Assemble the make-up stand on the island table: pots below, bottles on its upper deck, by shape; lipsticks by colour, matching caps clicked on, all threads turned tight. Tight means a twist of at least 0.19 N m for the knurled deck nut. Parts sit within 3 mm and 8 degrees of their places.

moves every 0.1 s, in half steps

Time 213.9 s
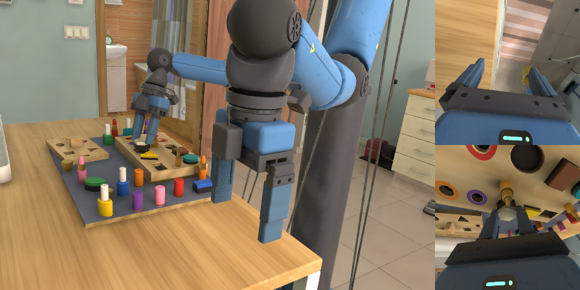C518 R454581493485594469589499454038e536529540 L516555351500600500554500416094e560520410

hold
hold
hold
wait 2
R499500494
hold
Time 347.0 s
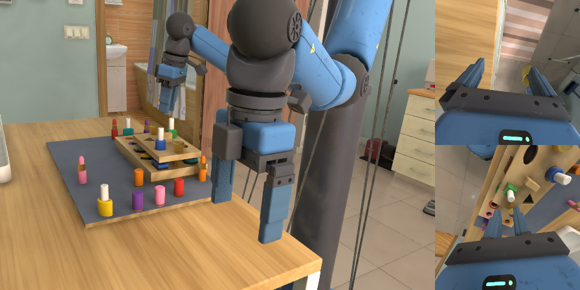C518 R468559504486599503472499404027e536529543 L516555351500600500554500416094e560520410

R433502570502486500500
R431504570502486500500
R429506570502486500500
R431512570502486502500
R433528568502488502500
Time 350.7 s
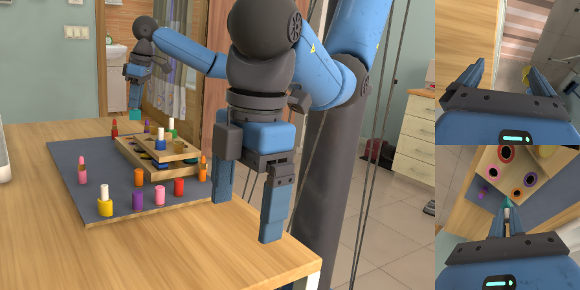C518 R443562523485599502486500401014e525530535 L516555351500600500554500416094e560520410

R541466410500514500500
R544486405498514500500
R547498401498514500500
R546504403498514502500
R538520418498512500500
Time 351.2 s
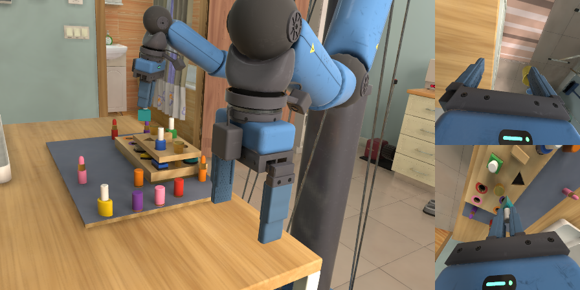C518 R456557498484599504474499404014e525530535 L516555351500600500554500416094e560520410

R528536435500508496500
R515544462500506496500
R504542484
R501526494
R500510496
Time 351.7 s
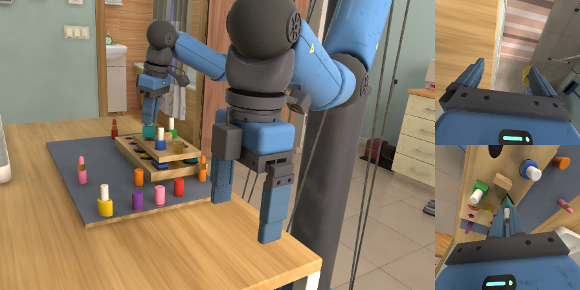C518 R460566490486599505469500405014e525530534 L516555351500600500554500416094e560520410

hold
hold
R497508496
R497512496
R497514496
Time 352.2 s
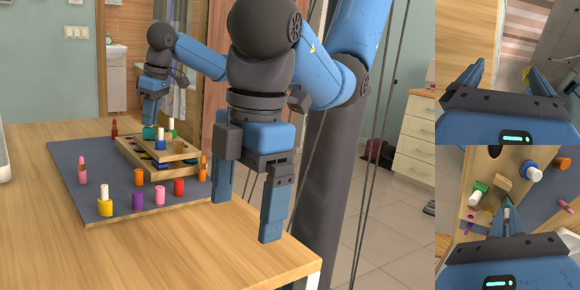C518 R460567490486599504469500405014e525530534 L516555351500600500554500416094e560520410

R499516496
R499514496
R499512496
R499510496
R499508496500500500513
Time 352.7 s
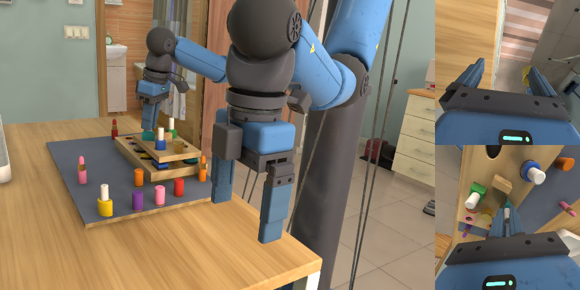C518 R459570490486599504469500405014e525530535 L516555351500600500554500416094e560520410

hold
hold
hold
hold
hold
R500486496
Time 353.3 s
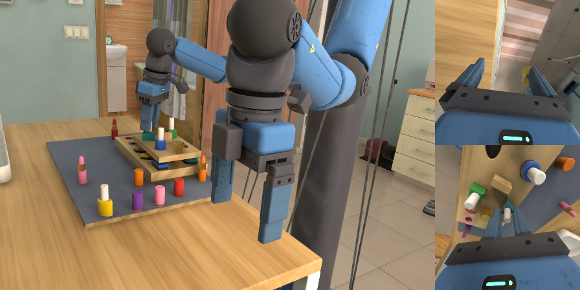C518 R459570489486599504469500405027e525530535 L516555351500600500554500416094e560520410

R499466494
R496456481502496500500
R495458463502490500500
R490474434500482500500
R487494410500474500500
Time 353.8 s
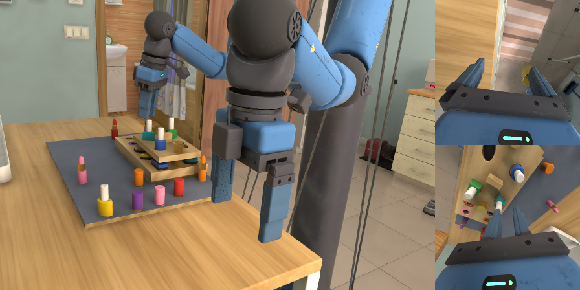C518 R459559482485599503476500403027e519530529 L516555351500600500554500416094e560520410

R487504396500470500500
R487504394500468500500
R485504393500468500500
R485504393500470498500
R487506394500470500500
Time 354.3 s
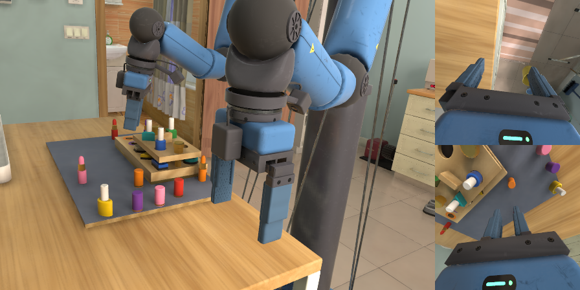C518 R455559454485599500506501400027e508525511 L516555351500600500554500416094e560520410

R487510394498468500500
R487528398498470500500
R486546404500472500500
R487558408500472500500
R489560412498474500500
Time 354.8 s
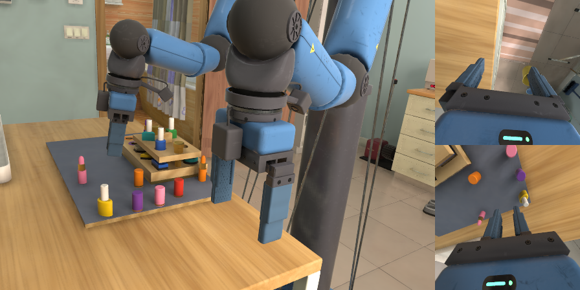C518 R452567427485599496534501406027e501517493 L516555351500600500554500416094e560520410

R489554428498480500500
R491544446498486500500
R494528469
R496514487
hold
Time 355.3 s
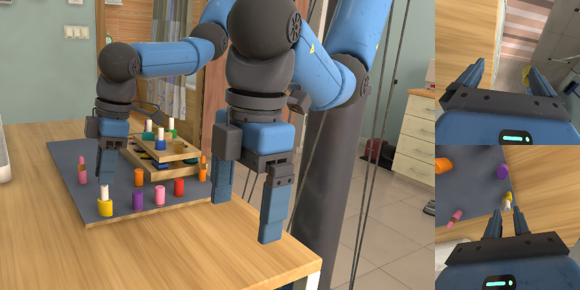C518 R451576416486599494544500410027e498510485 L516555351500600500554500416094e560520410

hold
hold
hold
R495510491
hold
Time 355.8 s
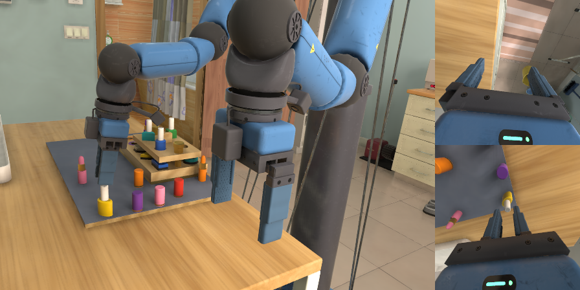C518 R451576416486599493544500410027e498510485 L516555351500600500554500416094e560520410

hold
hold
R497524494500498500500
R497540492500496500500
R497542492
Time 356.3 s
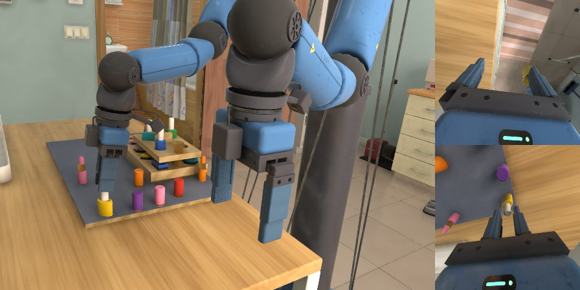C518 R451581416486599493545500411027e497509484 L516555351500600500554500416094e560520410

R495538491
R495530493
R497520494
hold
R497508492
R497508492500500500484
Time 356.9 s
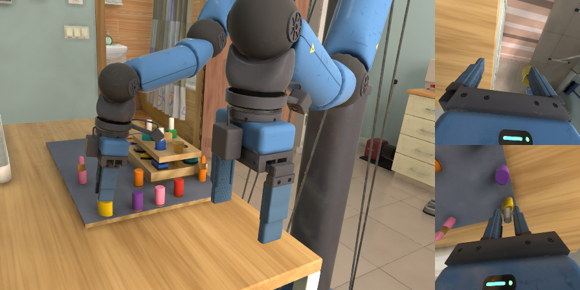C518 R451585416486599493545500411027e496508483 L516555351500600500554500416094e560520410

hold
hold
hold
hold
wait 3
R500486502502502500500
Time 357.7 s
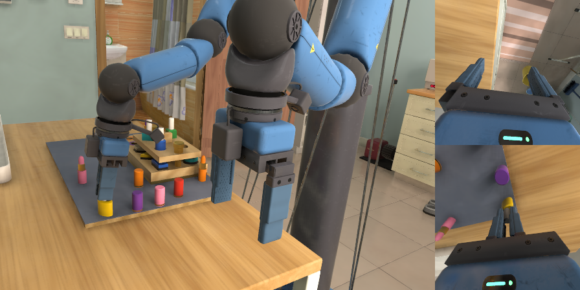C518 R451585416486599493545500411014e496508483 L516555351500600500554500416094e560520410

R506462515502506498500
R518446536500512498500
R529438556500516500500
R536434567502520500500
R538436569502520500500
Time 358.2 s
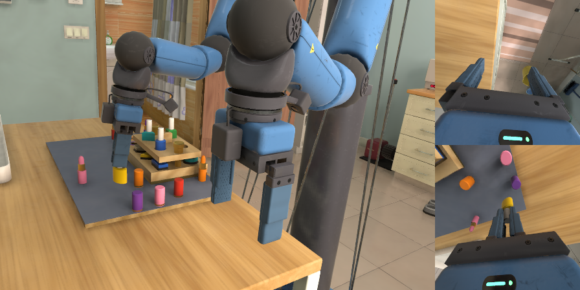C518 R457569428486599495534500406014e504519496 L516555351500600500554500416094e560520410

R538442571502520500500
R539450575502522498500
R542470582502524498500
R545490590500526500500
R547500592500526500500
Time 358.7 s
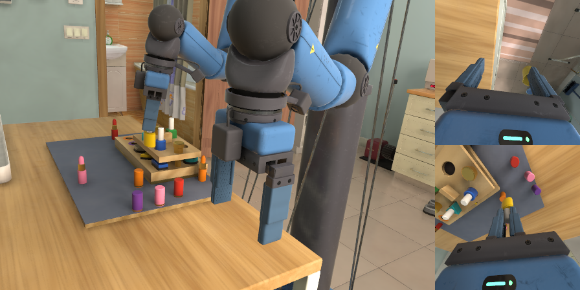C518 R469557451485599497514499401014e514527514 L516555351500600500554500416094e560520410

R549502593498526502500
R549504593496526501500
R547508591496524501500
R541522578502522498500
R531536558509518495500
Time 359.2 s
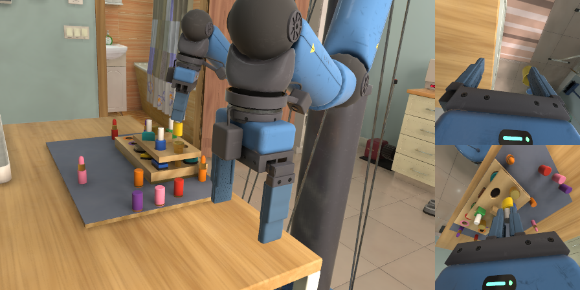C518 R482559477484599498490497401014e527530538 L516555351500600500554500416094e560520410

R516542532509510495500
R505542509504504499500
R500528498
hold
hold
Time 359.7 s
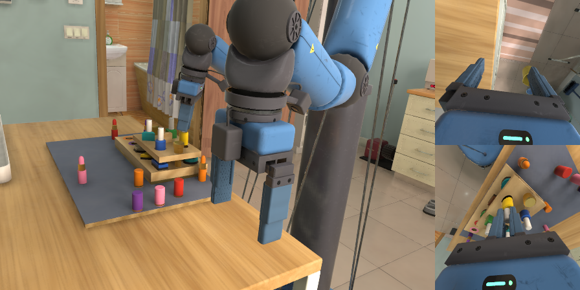C518 R484566481485599502486500401014e529530543 L516555351500600500554500416094e560520410

hold
hold
R499502496
hold
R500502496
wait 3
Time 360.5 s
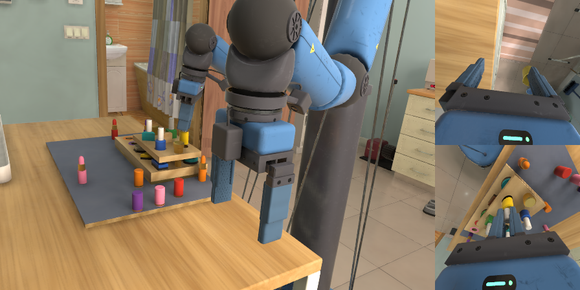C518 R484566481485599502486500401014e529530543 L516555351500600500554500416094e560520410

R498508498
R498514498500498502500
R499516496
R500516496
R498514498
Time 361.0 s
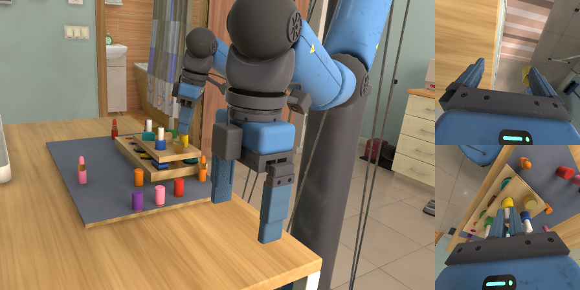C518 R484568481484599502486500401014e530529544 L516555351500600500554500416094e560520410

R498512498
R500510496
R500510496500500500513
hold
hold
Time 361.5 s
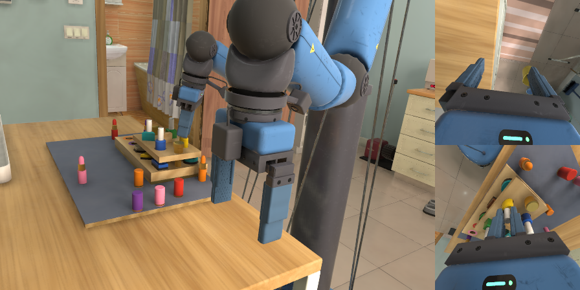C518 R484570482484599502486500401024e530529545 L516555351500600500554500416094e560520410

hold
hold
hold
R499482496
R497462496
R481456488498498500500
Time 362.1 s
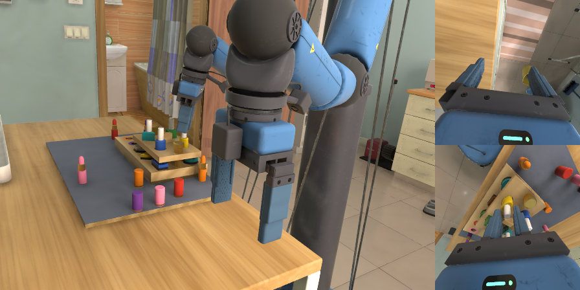C518 R484565482484599502487499401027e530530544 L516555351500600500554500416094e560520410

R463460477498498498505
R438476462499496496500
R417496451501492494500
R406504448503492492500
R402504445503492492500
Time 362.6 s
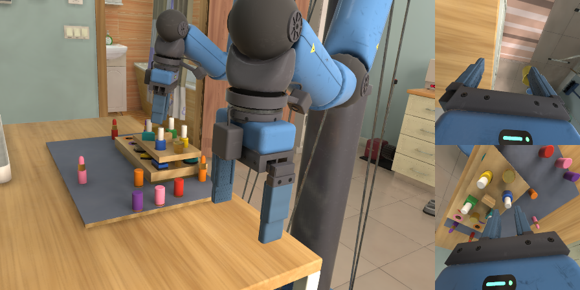C518 R466559472489599500492499400032e519529526 L516555351500600500554500416094e560520410

R402504445501492492500
R406508446501492492500
R410524448501492492500
R411540451499492494500
R417556453499494496500
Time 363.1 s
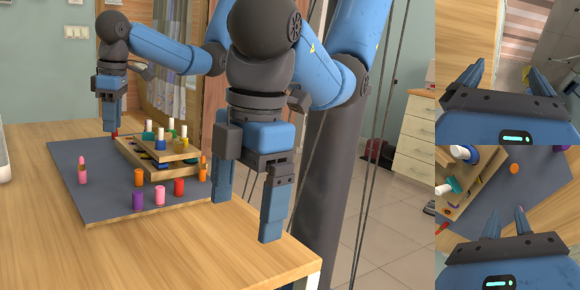C518 R441564459497600501500501400032e498522508 L516555351500600500554500416094e560520410

R423562456499494496500
R438556464499494496500
R457544472
R478526483500498500500
hold
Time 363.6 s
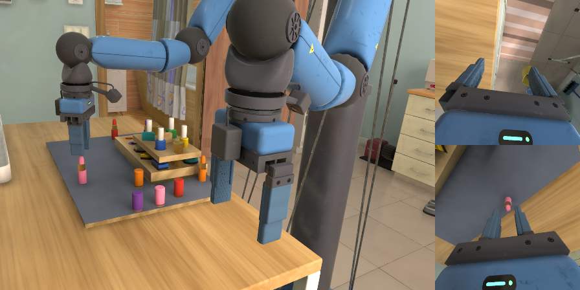C518 R427575451500600500504500400032e486513500 L516555351500600500554500416094e560520410

hold
hold
hold
hold
R497506494
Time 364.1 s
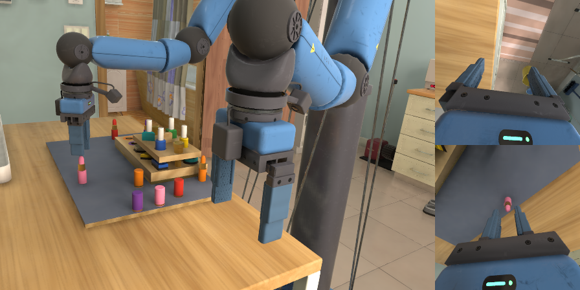C518 R427575451500600500504500400032e486514500 L516555351500600500554500416094e560520410

R497508494
R497506496
hold
hold
hold
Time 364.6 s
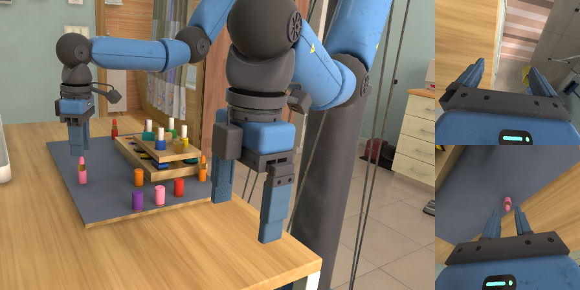C518 R427575451500600500504500400032e486513499 L516555351500600500554500416094e560520410

R499522496
R499540496498502500500
R497552496
R496556498500500500500
R497550496
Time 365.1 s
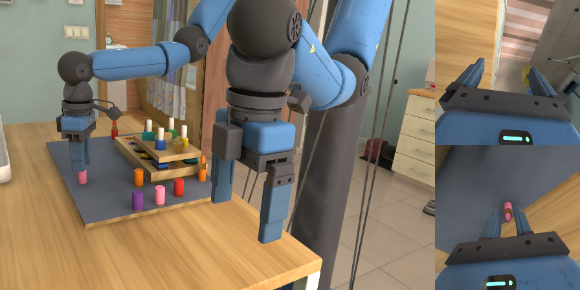C518 R427586451500600500503500400032e485513499 L516555351500600500554500416094e560520410

R497540496
R497528496
R497518496
hold
hold
R497506494500500500485
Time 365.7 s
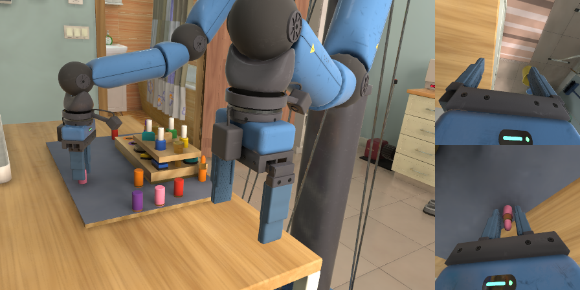C518 R427591451500600500503500400032e484512498 L516555351500600500554500416094e560520410

hold
hold
hold
hold
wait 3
R503484508502500498500
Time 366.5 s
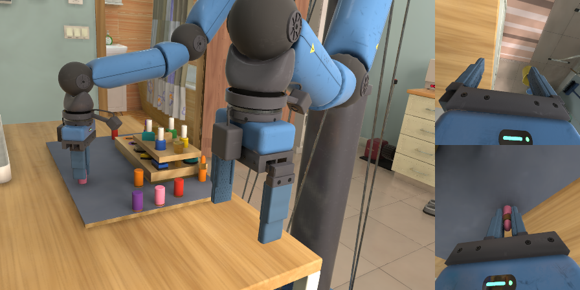C518 R427591451500600499503499400019e484512498 L516555351500600500554500416094e560520410

R509462523
R517448544
R524438563
R531436574
R533444579
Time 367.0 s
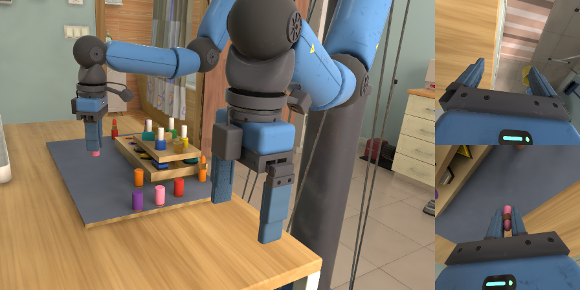C518 R432575465500600500503500400019e495521510 L516555351500600500554500416094e560520410

R536464585
R539484592
R541498596
R540502598
R540504598
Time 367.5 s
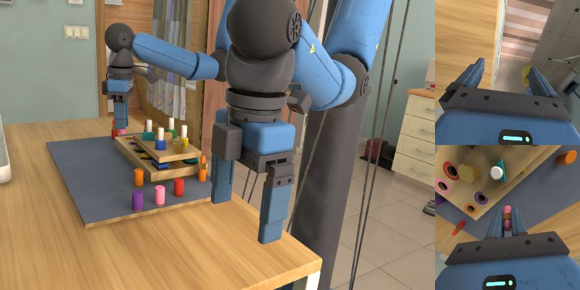C518 R443570491500600500503500400019e510528526 L516555351500600500554500416094e560520410

R540504598
R540510598
R539516593
R536534587
R532550581
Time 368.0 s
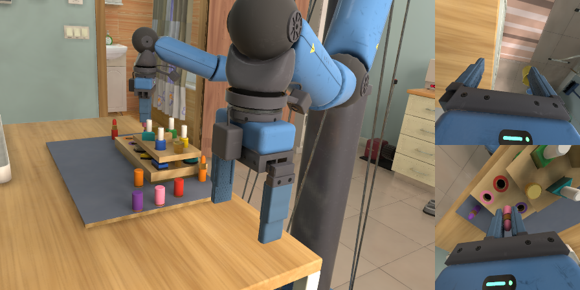C518 R453573518500600500503500400019e528530536 L516555351500600500554500416094e560520410

R526550564
R519542543
R510526519
hold
hold
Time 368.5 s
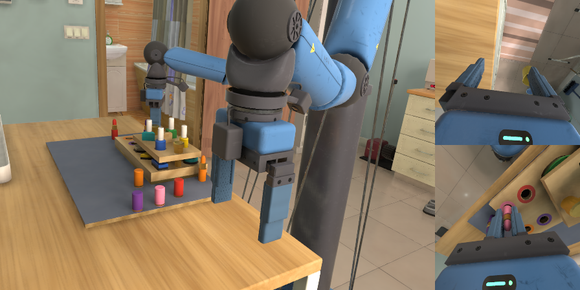C518 R458582529500600500503500400019e537529537 L516555351500600500554500416094e560520410

hold
hold
hold
R500498498
hold
hold
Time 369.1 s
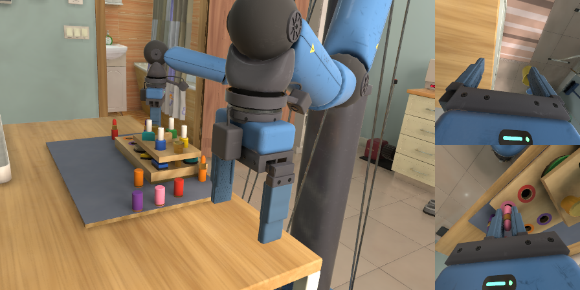C518 R458581529500600500503500400019e537529537 L516555351500600500554500416094e560520410

hold
R497508494
R495512491500500502500
R497514494
R499516496
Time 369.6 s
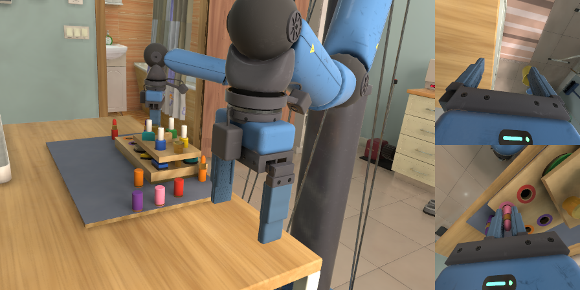C518 R457583529499600500503500400019e537529537 L516555351500600500554500416094e560520410

R499518496
R499518496
R499514496
R500510496500500500513
hold
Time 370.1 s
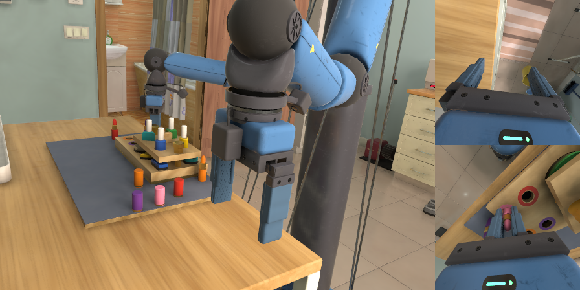C518 R458587529499600500503500400019e537529537 L516555351500600500554500416094e560520410

R499504496
hold
hold
hold
hold
hold
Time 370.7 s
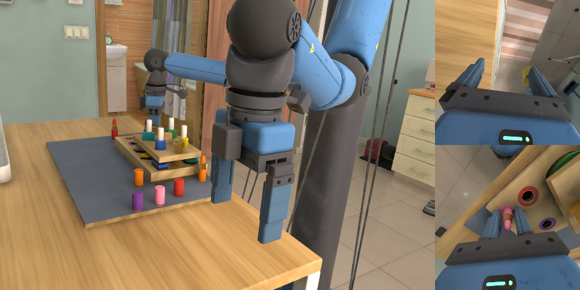C518 R457587529499600500503500400032e537529537 L516555351500600500554500416094e560520410

R500484496
R499466496
R499448496
R496436500500502498500
R486442512500508498500
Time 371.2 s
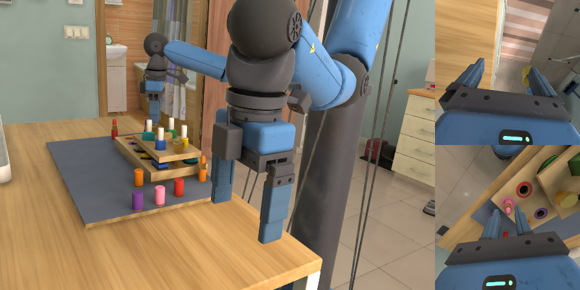C518 R457574530500600500502500400032e536529536 L516555351500600500554500416094e560520410

R474462529500514498500
R464490546500518498500
R461512552500520498500
R469524536502516500500
R484528518502508500500
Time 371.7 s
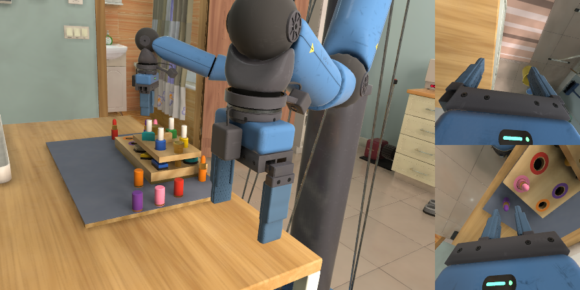C518 R449574541500600500487500401032e527530535 L516555351500600500554500416094e560520410

R496520503
hold
hold
R499502496
R497506496
